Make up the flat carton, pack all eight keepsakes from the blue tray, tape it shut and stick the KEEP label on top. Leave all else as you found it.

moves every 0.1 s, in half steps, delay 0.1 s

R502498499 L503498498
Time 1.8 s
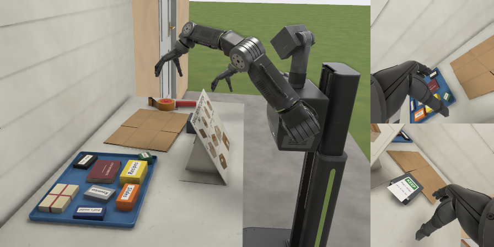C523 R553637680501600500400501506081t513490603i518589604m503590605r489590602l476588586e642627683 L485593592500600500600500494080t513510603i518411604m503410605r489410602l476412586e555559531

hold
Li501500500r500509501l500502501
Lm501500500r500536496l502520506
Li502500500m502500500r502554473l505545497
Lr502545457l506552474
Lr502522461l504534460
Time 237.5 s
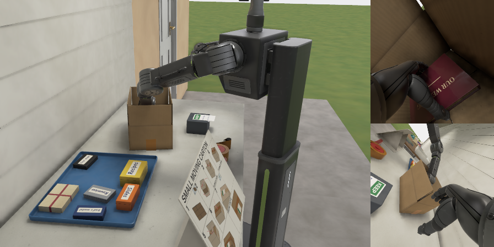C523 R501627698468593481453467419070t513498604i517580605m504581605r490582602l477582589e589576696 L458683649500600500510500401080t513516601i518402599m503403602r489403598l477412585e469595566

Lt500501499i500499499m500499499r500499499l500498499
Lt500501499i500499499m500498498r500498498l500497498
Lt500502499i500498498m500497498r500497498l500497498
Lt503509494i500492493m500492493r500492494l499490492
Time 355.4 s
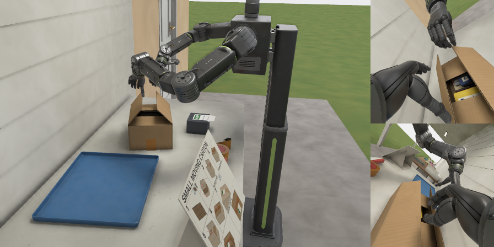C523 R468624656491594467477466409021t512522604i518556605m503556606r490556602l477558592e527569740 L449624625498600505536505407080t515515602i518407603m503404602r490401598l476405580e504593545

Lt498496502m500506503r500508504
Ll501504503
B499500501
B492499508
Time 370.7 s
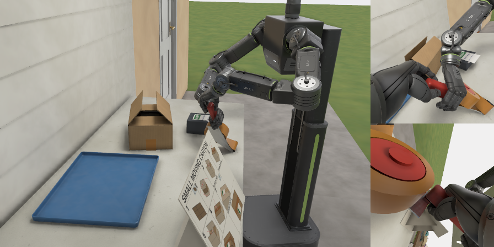C523 R533648579470555422592494461000t512541601i515546605m504543604r489541603l477548591e549603687 L531626581519594528584499446016t513476605i521447605m503448606r490449602l477452592e604587514

hold
hold
Li499523489
L502496503
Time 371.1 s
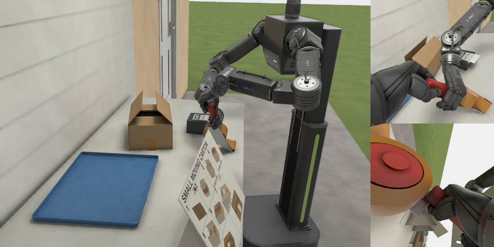C523 R533648579471555422592494461000t512541601i515546605m504543604r489541603l477548591e549604687 L531626581519594528584499446015t515476604i517446605m503449605r490451602l477452592e604587514

R503500500t503512494i501490496m500496498
R506500495t501503499i501498500m500499500 Lt504463481i497525488
R508502494t500499500i500501500m500501500r500501500l500501500
R508502494t500499500i499501500m500502500r500502500l500502500
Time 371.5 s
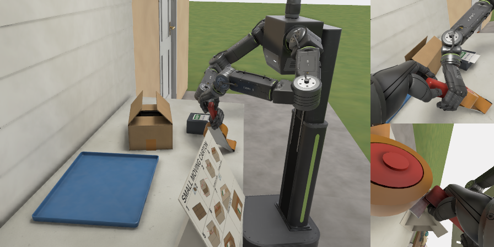C523 R534648578470555422592494461000t512539602i515547605m504544604r489541603l477548591e549603687 L531626581519594528584499446015t516476604i518446605m503449605r490451602l477452592e604587514

Rt500499499i499501499
Rr500502500
Rt501492503i503496500m500498501r500499500l500497501 Lt503464482i500524489r500501500
Rt501491504i503497501m500497501r500499500
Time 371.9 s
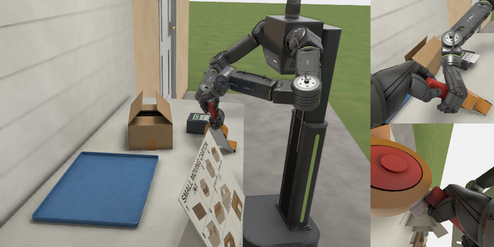C523 R534648578470555422592494461000t512537601i515548605m504545604r489543603l476549591e549604687 L531626581519594528584499446015t516476604i516446605m503449605r490451602l477452592e604587514

Rt501492503i502496500l501496500
Rt501500500i501498500m500501500r500498500l501494500
Rt502515495i500494497m500498498
R503498500t503525489i499490495m500496497 Lt502464482i503523490r500502500
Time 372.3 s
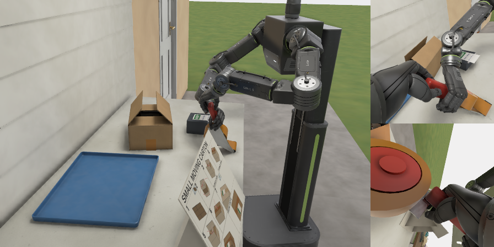C523 R534649578471555422592494461002t513530604i518545606m504543605r489541603l477544592e549604686 L531626581519594528584499446015t515475604i514446605m503449605r490451602l477452592e604587514

Rt503527486i499486493m500494496
Rt503520489l501498499
Rt503517491i500485493m501495498r500499500l501497499
Rt503516492 Lt501464482r501503499
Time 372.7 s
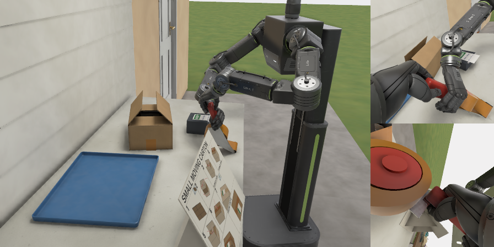C523 R534649578471555422592494461000t512540601i516545605m503541603r489540603l477541592e549604686 L531626581519594528584499446015t515475604i513446605m503449606r490451602l477452592e604587514

Ri500484492
Ri502483492
Ri501485494m500497498
Rt505516492i500493497m500497499
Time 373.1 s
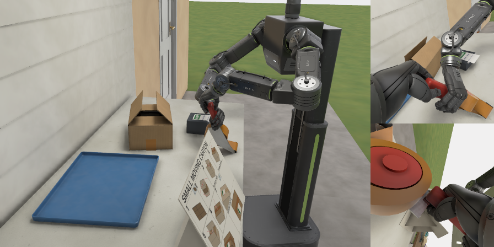C523 R534649578470555422592494461000t513539601i518544605m504541604r489539603l477540591e549604686 L531626581519594528584499446015t514475604i513446605m503449606r490451603l477452592e604587514

Rt519522490i502519503m499510504r498508503l499501500
Rt529529483i501547498m498547507r495532505l492511502 Lt501465482i503524489r500503499
Rt533535474i503568481m499577491r494561495l487534499
Rt522537466i505560475m500571481r496566482l489552487
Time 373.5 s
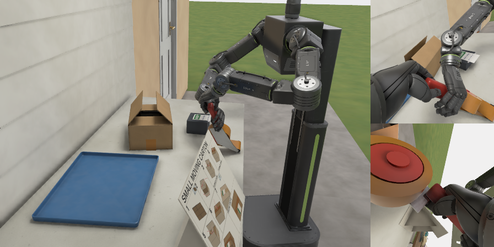C523 R534648578470554422592495461023t536549599i521585604m502583611r485570608l470552594e549603687 L531627581520594528584498446016t514475604i516445606m503448606r490450603l477452592e604587514

Rt513538462i501534478r499548478l496549480 Lt504464481i500522491m501511494r500507497
Rt508536465i499511490m501517486r502522485l498527485
Rt503533470i498494505m501503497r502508494l501507495
Rt503524480i497456517m500474514r502490507l501499501
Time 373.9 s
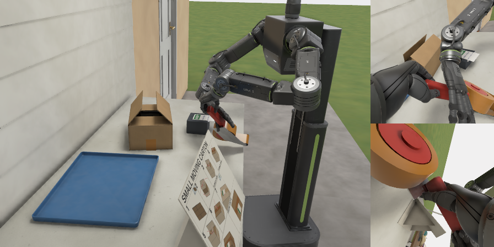C523 R534646578469553421592496461058t550551594i522617585m504625589r485617587l464598577e549603688 L532629581520594528584498446016t511475604i512445605m502447607r489448604l475451592e604587515

Rt495519486i496423497m500426508r504449515l506475511
Rt487510491i497428466m501412472r506418490l513442500
Rt483503494i495459454m501438450r506429457l515437473
Ri498490472r503463451l509458461
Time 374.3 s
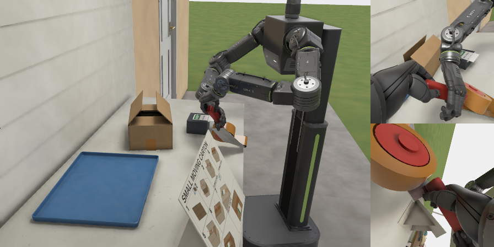C523 R534647578470554421592495461000t537554591i518538576m504536576r491538582l477543580e549603687 L532628581520594528584499446016t512475604i513446605m502447606r489449603l476452592e604587515

Rt491501494i500497477m500498478l505488467
Rt493503495i501503479m500503481r500500481l503499475 Lt508462481i503518493r501510496
Rt494502496r500502480 L502496503500500500500
Rt497502496i501506480m501506482r500504479l502503475
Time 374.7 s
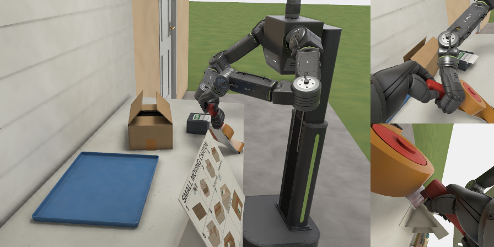C523 R534648577472557423592494462000t528553587i517530568m504529568r492528567l479529566e548603685 L532627582519594529583500445016t508477604i515448605m503447606r489446604l476452592e604587515

Rt501502495i502509479m501507483r500506478l502505474 Lt511461480i502516494m501511495r501511496
Rt499502496i502510480m501509481r500509476
Rt499502498i502510479r500510476l501507473 Lt513461480r501511496
Rt498502499l501508473 L501496502500500500500
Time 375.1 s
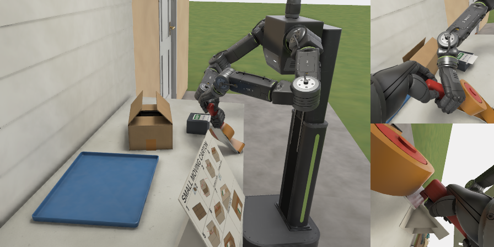C523 R534648577473557423592493462000t529553583i517529567m505527566r493525565l480527565e548603685 L532627583519594529583500444016t508476604i519449605m504447606r490444604l476451592e604587515

Rt499503499m500510481r499510478l501509473
Rt499503500m500510481r499510477l501509474 Lt513461480i498516493m499512495
Ri501511479l502510474 Lt514461479r500512495
Rt499503500m500510481r499510476
Rt499502501m500510480r499510477l502510472 L501496502500500500500
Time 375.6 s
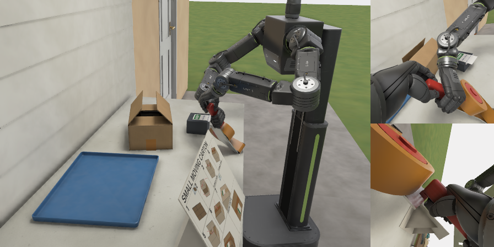C523 R535648577473557423592493462000t530552585i516528566m505526566r493524565l481526564e549603685 L532627583519594529582501443016t509477604i519449605m504446606r490444603l476451592e604588515

Rt499502501i501511479r499510476l501510473 Lt515461479r500511496
Rr499510476l502509472
Rt498504499l501511472
Ri502511479r499511476l501510473 L503498500t513467485i497515494m500511496r501506498
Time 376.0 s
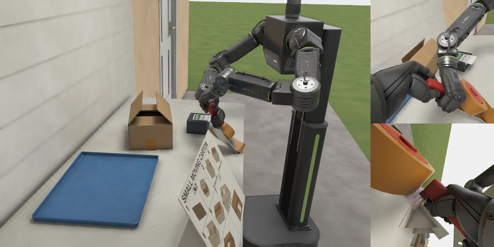C523 R535648578473557422592492462000t530551588i516527566m505525565r493523564l482525564e549603686 L532627583519594529582501443016t510476604i520448605m504445606r489447602l476451592e604588515

Rt498505498l500511472 Lt505487496i498506498m500505498r501501500
Rt498506497r499511475l500510473 L503498500t500501500i501500500m500501500r500497501
Rt498507496i501511479l500511472 Lt500502500i501500500m500500499r500497500l500498500
Rl501511473 Lt500503500i501499500m500499500r500497500l500497500
Rt497508495l501510473 Lt500503500i500499500m500499499r500497500l500496500
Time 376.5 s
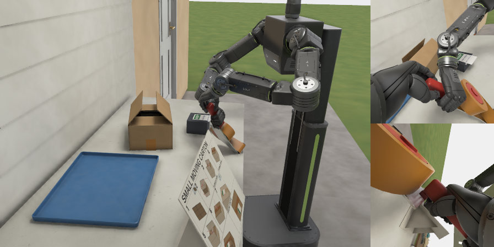C523 R535648578472557423592492461000t530551588i516527565m505524564r493522563l483524563e549603686 L532627583519594530582501443020t510478604i520446606m504443607r488444603l476451592e604588515

Rt497509494m499512482r500512475l500511473 Lt501505500i500496499m500497499r501494500l500494500
Rl501510473 Lt502508500i500490499m500492498r501494499l500489500
Rt497509493l500511473 Lt502506500i498488499m499492498r501492499l500489500
Rt497510493r499512475l501510473 Lt502503500i498493500m499495499r501491498l500490500
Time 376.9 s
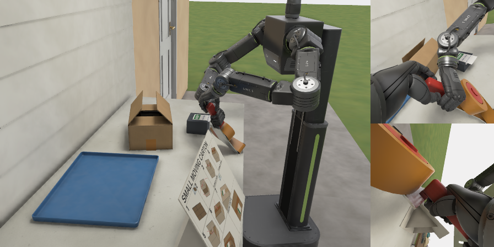C523 R534648578472557423592492461000t529552588i516527565m505524564r493522563l483524563e549603686 L532627583519594529582501443033t511484604i520439605m504437606r489438603l476442592e604588515

Rt497510493i501511479l500511473 Li498499500m499500500r501495499
Rt497510493l501510473 Lm500502500r500501500l501497500
Rl500512473
Rt497511492l501510473
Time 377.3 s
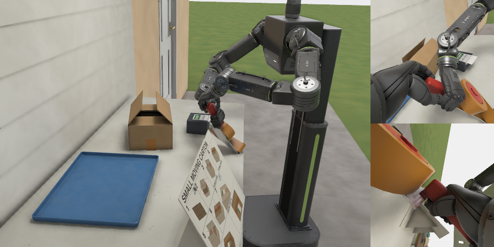C523 R534648578472557423592492461000t529553587i516527565m505524564r493522563l483524563e549603686 L532627583519594529582501443037t512485604i518436605m503435605r489433602l477434592e604588515

Rl500512473 L501496502r500502500
Rm500512483l501511473 L497480492497494500500
Rt498512492l501510473 L494460482494492499500
Rl500511473 L491438477
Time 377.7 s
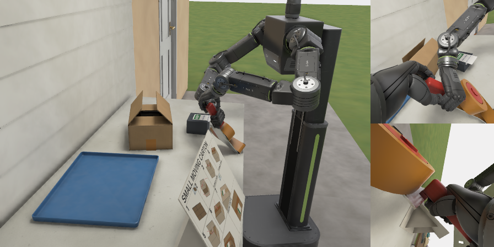C523 R534648578472557423592492461000t529553586i516527565m505524564r493522563l483524563e549603686 L531626582519594529583500444037t512485604i518436605m503436605r489435602l477434592e604586514

R500500503t498512491l500510473 L490424480
R500486503l500511473 L492414486500500500500m500503500
R500468503t497513490l500510473 L494410492m500501500
R500452503m499512483r498512475l500511473 L498400497
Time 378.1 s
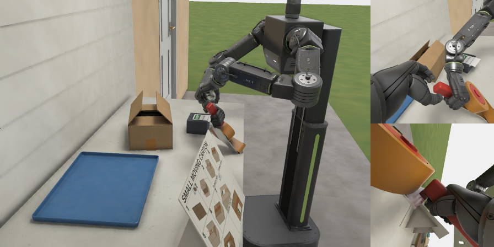C523 R534647578472557423592493461000t529553587i516527565m505524564r493522563l483524563e548602687 L530613579519594528584499446037t512485604i518436605m503436605r489436602l477434592e602582513

R502442503l500510474 L500394500
R504438505t497513490l499511473 L502406503
R502442503t497514489l499510474 L505428504e480474500
R502456503i501511478l499511474 L502456503e487482499
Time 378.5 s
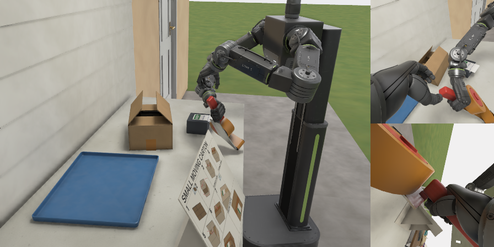C523 R534638578470555422592494461000t529553587i516527565m504524564r493522563l482523563e545597689 L529598578519594528584499446037t512485604i518436605m503436605r489436602l477434592e599578513

Rr499512475 Le493484497
Rt498514488 L501492502
hold
Rt498515488
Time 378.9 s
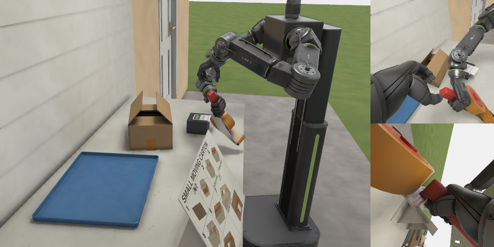C523 R534635578470554422592494461000t529553586i516527565m504524564r493522563l482523563e544596690 L529594578519594528584499446037t512485604i518436605m503436605r489436602l477434592e598576512

Rm500513484
R502498503503500498500
R502496503 L504498502
R502488503e498488497 L504490502e497496502
R502474503e499476498 L502476503e497484502
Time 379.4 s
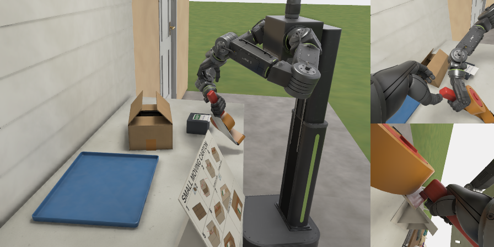C523 R534634578470555422592494461000t529554586i516527565m505525564r493522563l482523563e544595690 L529593578519594528584499446037t512485604i518436605m503436605r489436602l477434592e599575512

R502462503r500512475e499464498 L502464503e497470502
R502462503e500462497 L502462503e497466502
R502474503e499472496
Re499486496
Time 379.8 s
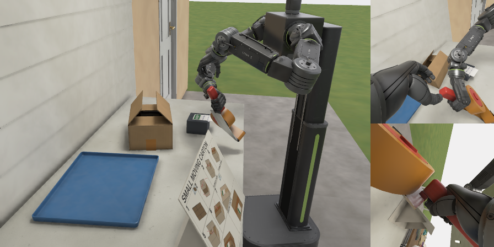C523 R534629578470555422592494461000t530554586i516527565m505525564r493522563l482523563e544590690 L529588578519594528584499446037t512485604i518436605m503436605r489436602l477434592e598570512

Rl500510474
Rr499512475
hold
Rt498514489i502511479
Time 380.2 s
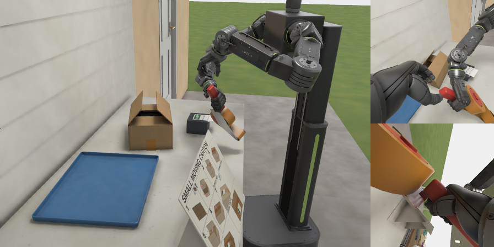C523 R534629578470555422592494461000t530554586i516527565m505525564r493522563l482523563e544590690 L529588578519594528584499446037t512485604i518436605m503436605r489436602l477434592e598570513

hold
B502499503
B509494514
B519487531
B529480547
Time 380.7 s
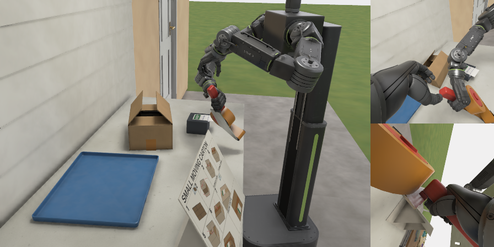C523 R534628575473555421593494465000t530554586i516527565m505525564r493522563l482523563e538590688 L529588575517594529586500450037t512485604i518436605m503436605r489436602l477434592e599570513

B537475559
Rm500513485 B542473566
B544472569
B542473567
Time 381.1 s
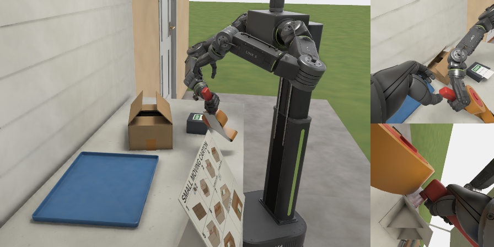C523 R527629567489555417598494483000t530554586i516527565m505525565r493522563l482523563e512590678 L522588566512594532594499467037t512485604i518436605m503436605r489436602l477434592e605570518

Ri501511478l499511474 B537476560
B530481549
B520486534
B510493516
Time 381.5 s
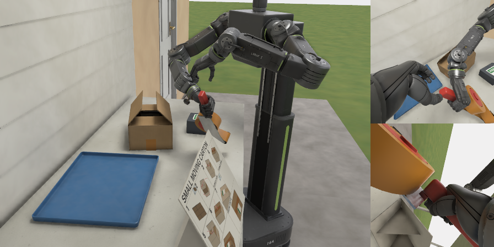C523 R525629559501555416600494497000t530554586i516527565m505525565r493522563l482523563e496590668 L520588558507594533598499480037t512485604i518436605m503436605r489436602l477434592e609570521

Rl500510474 L508496504
Rm499512484r498512475
hold
Rl499512474
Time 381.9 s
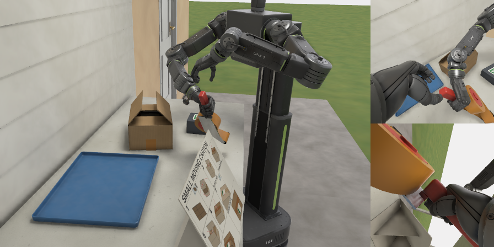C523 R526628558502555416600494498000t530554586i516527565m504525565r493522563l482523563e492590666 L521587557507594533598500482037t512485604i518436605m503436605r489436602l477434592e610570522

Rt498514490r499512475l500511474
hold
R501496504503500500500
hold
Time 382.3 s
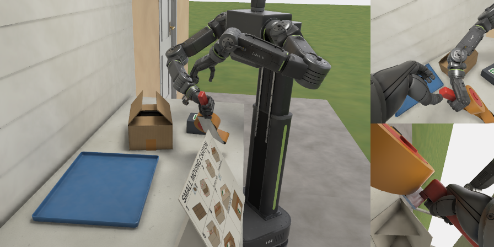C523 R525629558502555416600494498000t530553587i516527565m504525565r493522563l482523563e492590666 L520588557507594533598499481037t512485604i518436605m503436605r489436602l477434592e609570522

hold
R502498503t497514488
hold
hold
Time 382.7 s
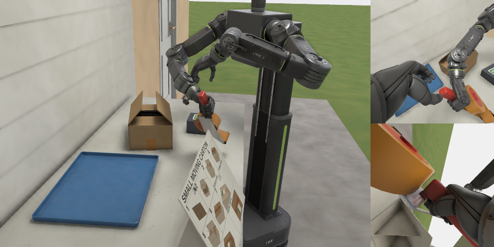C523 R525629558502555417600494498000t530554586i516527565m504525565r493522563l482523563e492590666 L520588557507594533598499481037t512485604i518436605m503436605r489436602l477434592e609570522

R489492513502502499500t498514489 L495502506502500499500t500502500i500498500m500498500r500497500l500498500
R473484524502504499500 L487506512503498500500t500508500i500493500m500492500r500492500l500492500
R442474549500508497500 L469514522506496498500t500513500i500487500m500487500r500487500l500488499
R417464572498512497500i501512479m500512484l499511474 L452520532508494497500t500517500i500484500m500483500r500484500l500486496
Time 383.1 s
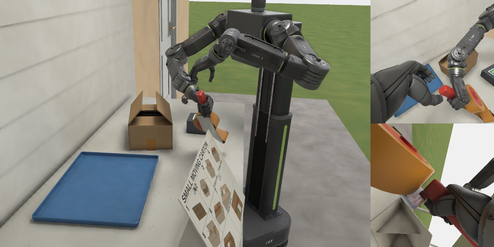C523 R521627561500555416600493496000t530554586i516527565m504525565r493522563l482523563e490589670 L518589558507593535598499482050t512492605i518429605m503429605r489429602l477426592e607572522

R398456591496516495500r500512475 L440526540511492495500t500514500i500486500m500486500r500486500l500490496
R390452601495520496500 L435530547511492495500l500493497
R391448608495520496500 L435532550509492496500l500498499
R395448610493522497500 L437532553506494495500l500499500
